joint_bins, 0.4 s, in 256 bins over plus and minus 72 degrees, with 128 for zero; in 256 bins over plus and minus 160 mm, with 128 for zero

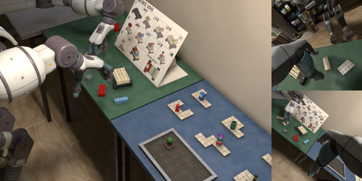R joints 105 140 -57 138 112 -53 4, 342 -532 245, 0 0 -100, 100 0 0, 119, tips 21 -14 152, 30 130 154, 6 130 155. L joints 117 5 -79 82 115 -96 -83, 606 -205 77, 1 1 -100, 95 30 1, 60, tips 21 -3 153, 21 -113 155, 9 -55 93. Torso joints 284. Camera -180 -1359 1103, 49 55 -67, 75 -66 2

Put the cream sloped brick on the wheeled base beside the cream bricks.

128 128 128 128 128 128 128 255 128 128 128 128 128 128 128 128 128 131 130 120 131 132 126 116 130 128 128 128 128 128 128 128 128 128 128
